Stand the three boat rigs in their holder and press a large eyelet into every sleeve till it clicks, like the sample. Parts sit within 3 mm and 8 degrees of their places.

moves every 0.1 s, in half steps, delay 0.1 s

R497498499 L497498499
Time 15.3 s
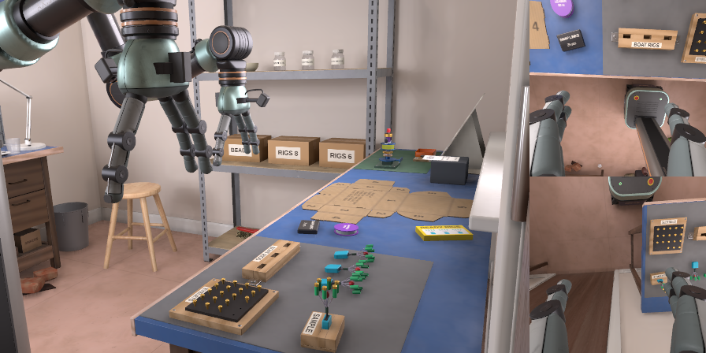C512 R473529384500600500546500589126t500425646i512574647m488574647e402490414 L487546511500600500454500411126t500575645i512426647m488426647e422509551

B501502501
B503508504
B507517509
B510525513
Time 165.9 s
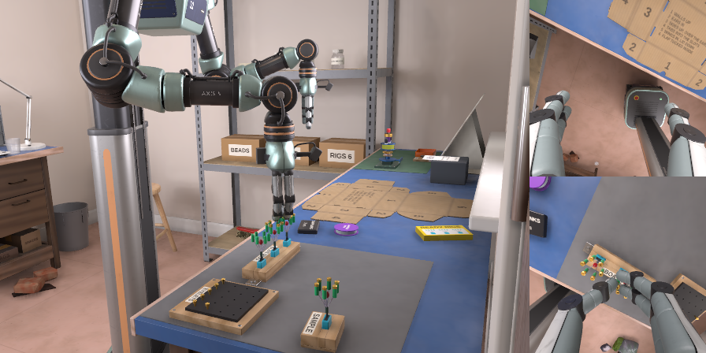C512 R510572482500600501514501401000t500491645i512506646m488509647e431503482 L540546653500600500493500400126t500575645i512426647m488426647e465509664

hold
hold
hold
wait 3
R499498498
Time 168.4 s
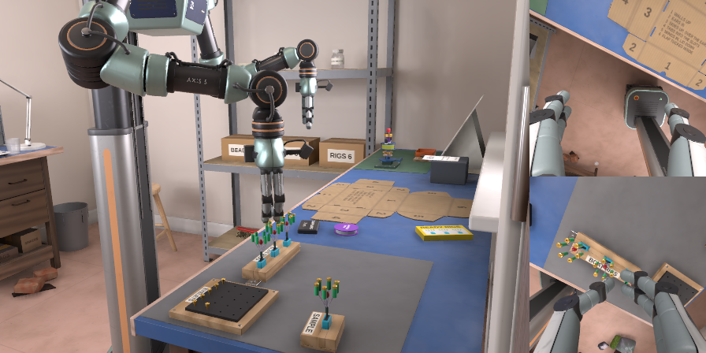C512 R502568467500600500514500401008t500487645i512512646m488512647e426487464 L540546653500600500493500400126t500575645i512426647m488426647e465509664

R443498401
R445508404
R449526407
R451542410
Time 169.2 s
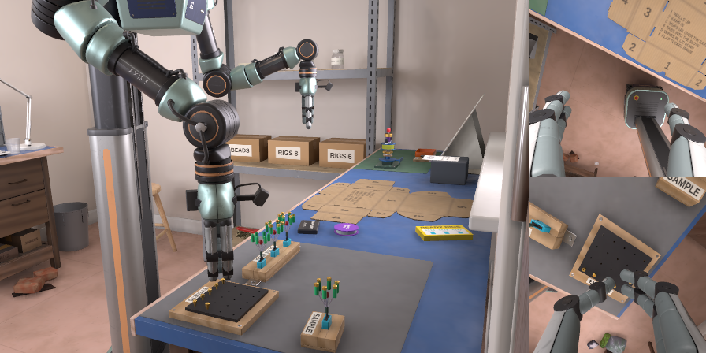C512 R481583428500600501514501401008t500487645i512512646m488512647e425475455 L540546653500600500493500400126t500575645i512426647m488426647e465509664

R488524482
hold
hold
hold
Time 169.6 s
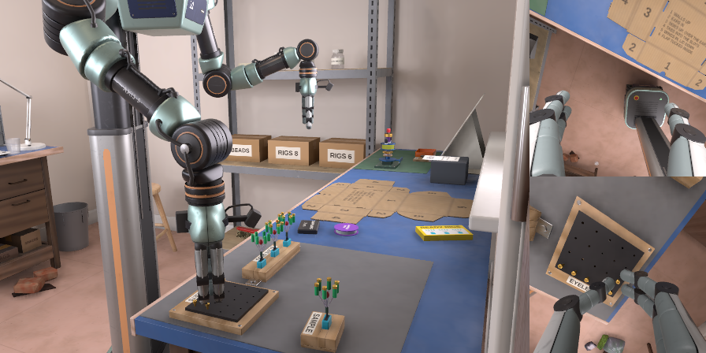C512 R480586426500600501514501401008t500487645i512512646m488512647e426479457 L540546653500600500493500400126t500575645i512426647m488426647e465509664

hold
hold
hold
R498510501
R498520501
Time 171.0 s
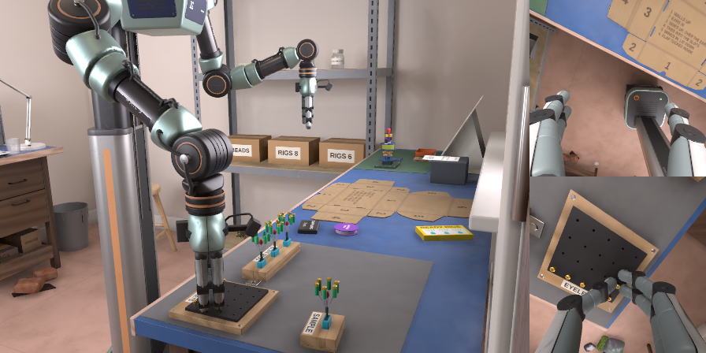C512 R480590425500600500514500401000t500491646i512508647m488509647e427483460 L540546653500600500493500400126t500575645i512426647m488426647e465509664

Rt500501499
hold
Rt500502499m500498499
R498496501
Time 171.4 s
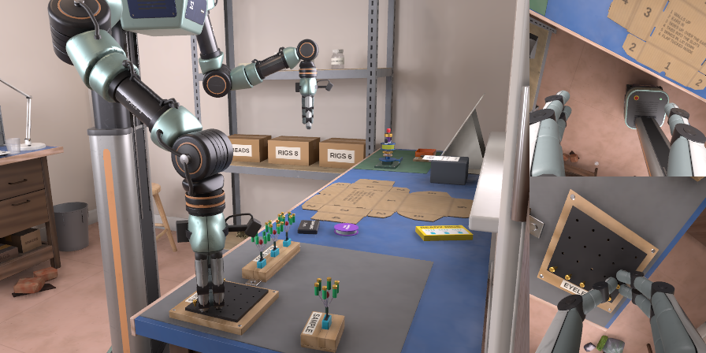C512 R480590425500600500514500401000t500491645i512507646m488509646e427483460 L540546653500600500493500400126t500575645i512426647m488426647e465510664

R498492501
R498486501
R499478503
R499472503
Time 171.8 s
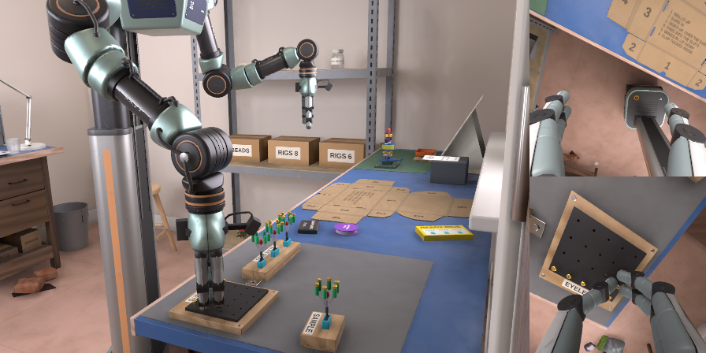C512 R480588425500600501514501401000t500491645i512507646m488509646e426480458 L540546653500600500493500400126t500575645i512426647m488426647e465510664

R498480501
hold
hold
R515468529500490500500
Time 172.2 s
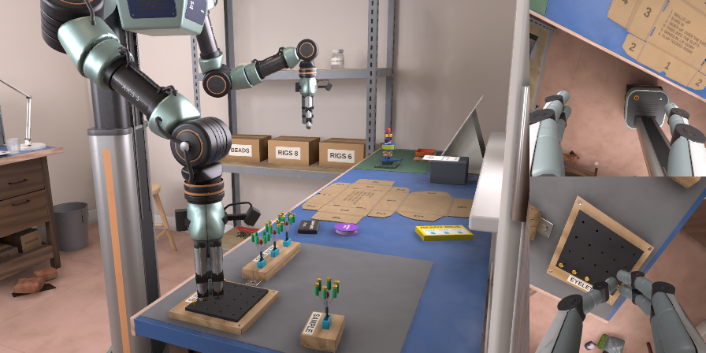C512 R480585425500600500514500401000t500491645i512507646m488509646e426478457 L540546653500600500493500400126t500575645i512426647m488426647e465509664

R529440558500478500500
R538434581500468500500
R540444591500464500500
R545450595500462500500
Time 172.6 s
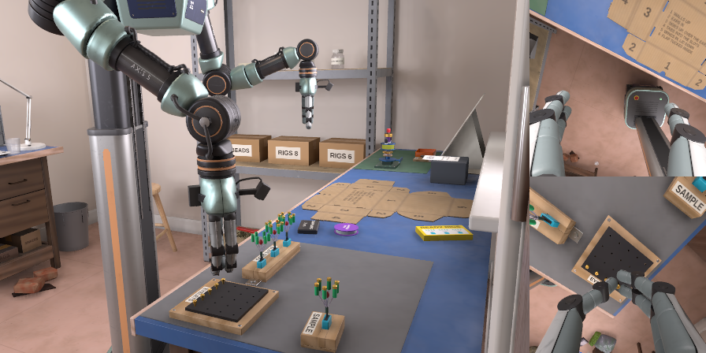C512 R486575438500600500531500405000t500491645i512507646m488509646e424468451 L540546653500600500493500400126t500575645i512426647m488426647e465510664

R543458596500462500500
R540474598502462499500
R531492592502464499500
R520504566500478500500
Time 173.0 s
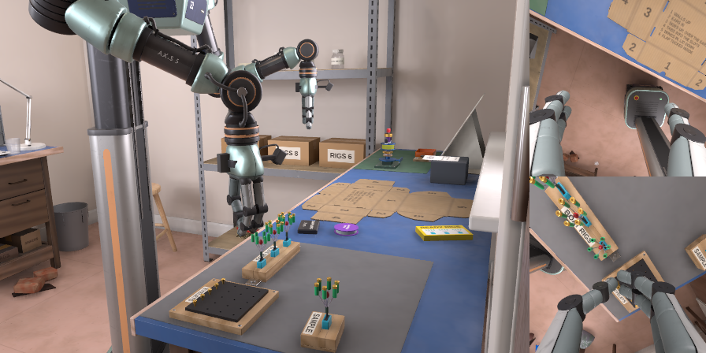C512 R494568456500600500553500415000t500491645i512507646m488509646e424472454 L540546653500600500493500400126t500575645i512426647m488426647e465510664

R510508537500492500500
R503508515
hold
hold
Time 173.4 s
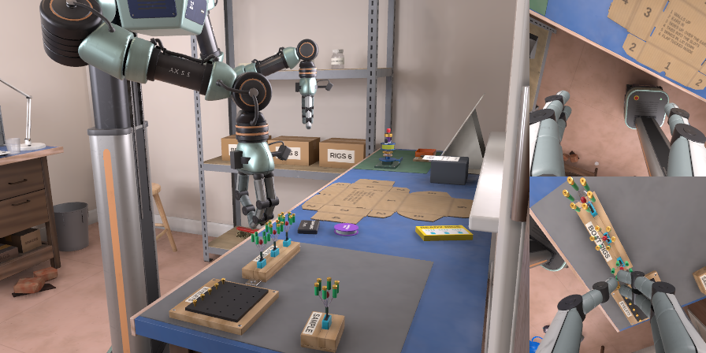C512 R498570465500600500562500421000t500491645i512507646m488509646e423483461 L540546653500600500493500400126t500575645i512426647m488426647e465509664

hold
hold
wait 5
R498504501
R498508501
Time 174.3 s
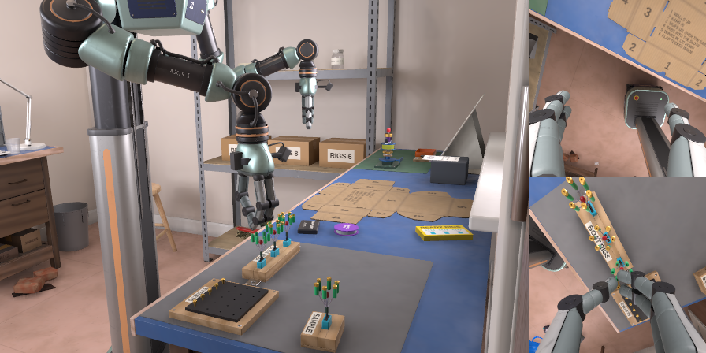C512 R497570465500600500562500421000t500491645i512507646m488509646e423483462 L540546653500600500493500400126t500575645i512426647m488426647e465509664

R498508501
R498504501
R498504501
hold
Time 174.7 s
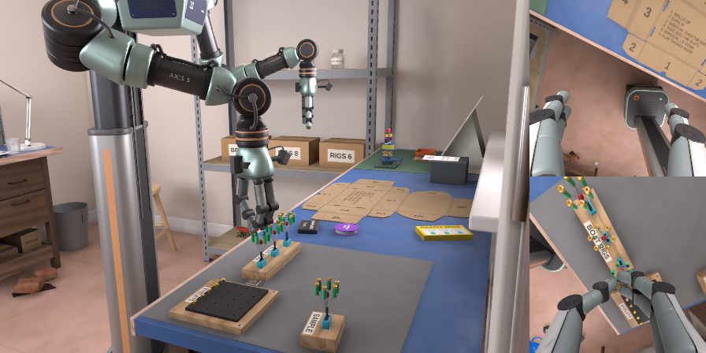C512 R497572465500600500562500421000t500491645i512507646m488509646e423485463 L540546653500600500493500400126t500575645i512426647m488426647e465509664

R498500501
R498500501
hold
hold
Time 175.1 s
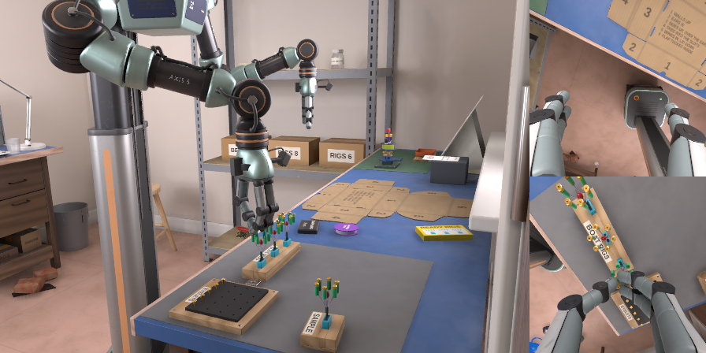C512 R497572465500600500562500421000t500491645i512507646m488509646e423485463 L540546653500600500493500400126t500575645i512426647m488426647e465509664

hold
Rt500501500m500499500
Rt500499500m500499500
Rt500498500i500502500m500502500
Rt500497500i500503500m500503500
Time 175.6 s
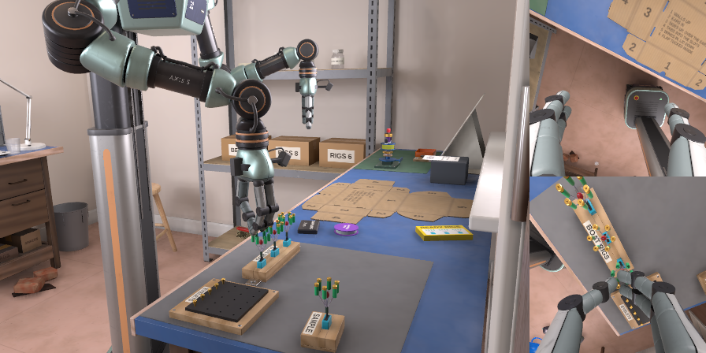C512 R497572465500600500562500421000t500491645i512507646m488509647e423485463 L540546653500600500493500400126t500575645i512426647m488426647e465509664

hold
hold
R498496501t500499500i500502501
R498490501t500499500
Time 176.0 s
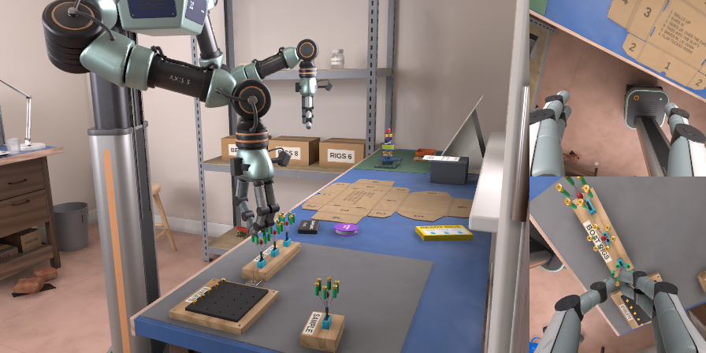C512 R497572465500600500562500421006t500488645i512510646m488512647e423485463 L540546653500600500493500400126t500575645i512426647m488426647e465509664

R489484488i500502501
R473476463
R461484442
R454504435
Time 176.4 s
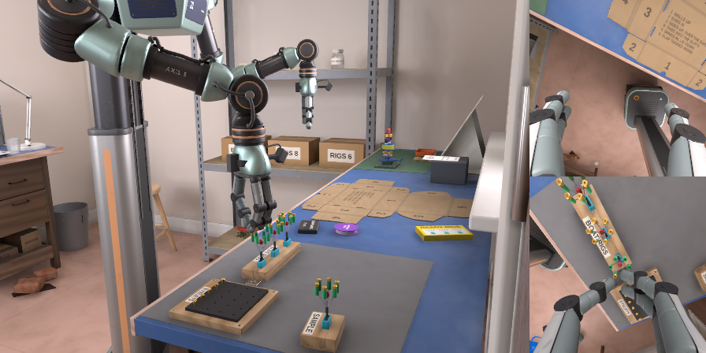C512 R494569460500600500562500421007t500487645i512511646m488512647e423473454 L540546653500600500493500400126t500575645i512426647m488426647e465509664

R452530436
R454552446
R462564458
R472566469
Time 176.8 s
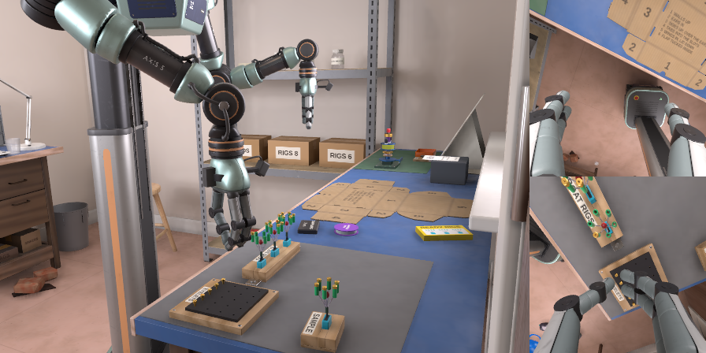C512 R486575448500600501561500421008t500487645i512512647m488512647e422469453 L540546653500600500493500400126t500575645i512426647m488426647e465509664

R480552482
R489524495
hold
R498496501
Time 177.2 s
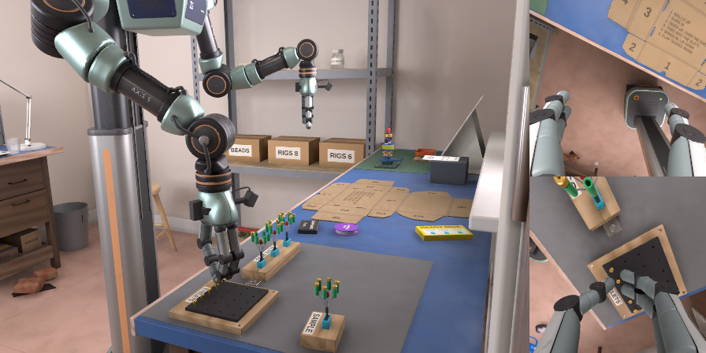C512 R481586444500600501562500421008t500487645i512512647m488512647e420479459 L540546653500600500493500400126t500575645i512426647m488426647e465509664

hold
hold
hold
hold
R500510500
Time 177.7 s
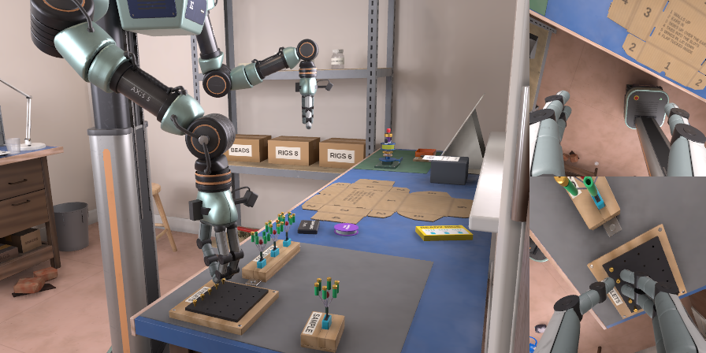C512 R481586444500600500562500421008t500487645i512512647m488512647e420479459 L540546653500600500493500400126t500575645i512426647m488426647e465509664

R498522501
R499520503
R498512501
R498506501
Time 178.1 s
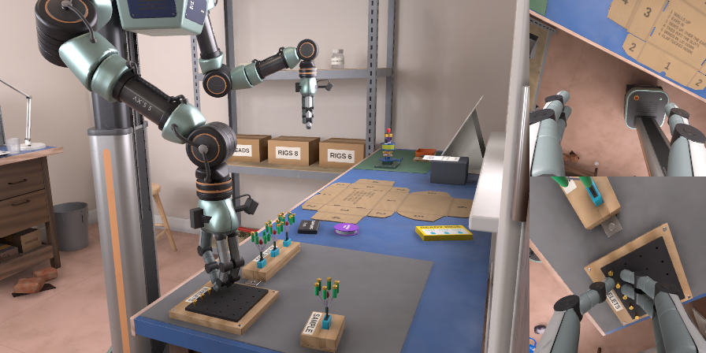C512 R482590444500600500562500421008t500487645i512512647m488512647e421483462 L540546653500600500493500400126t500575645i512426647m488426647e465509664

hold
Rt500504500i500496500m500496500
Ri500495500m500495500
Rt500504500
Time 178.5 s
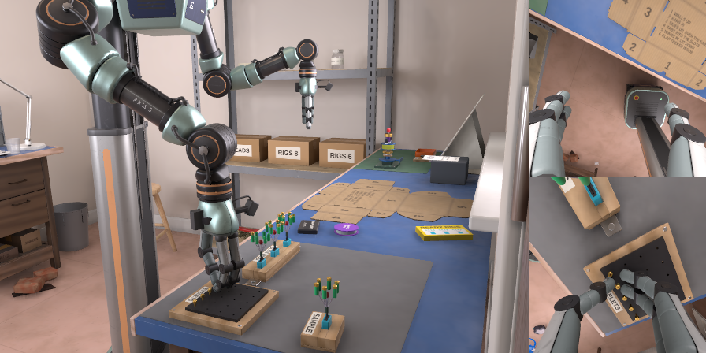C512 R482590444500600500562500421005t500489645i512510647m488510647e421483463 L540546653500600500493500400126t500575645i512426647m488426647e465509664

Rt500504500i500495500m500495500
Rt500502499i500499499m500498499
hold
hold
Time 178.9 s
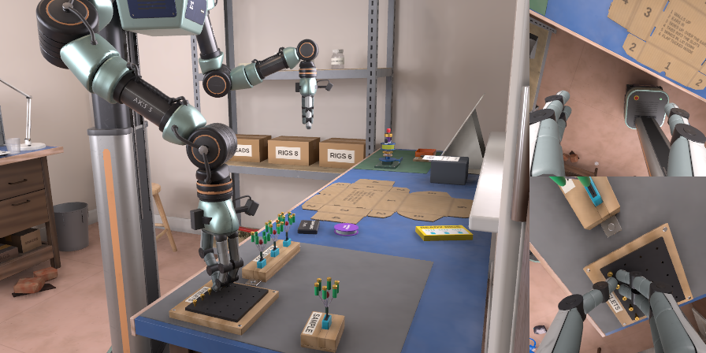C512 R482590444500600500562500421000t500491645i512506646m488508647e421484463 L540546653500600500493500400126t500575645i512426647m488426647e465510664

R496498501
R496496501
R498492501
R498486501
